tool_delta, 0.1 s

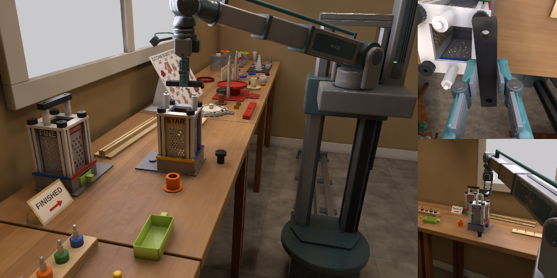R -74 234 1080, 0 100 1, 9 -1 100, 21. Base. Camera 508, 1 37 93, 100 -2 0

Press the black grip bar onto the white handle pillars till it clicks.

R504451490501499513491
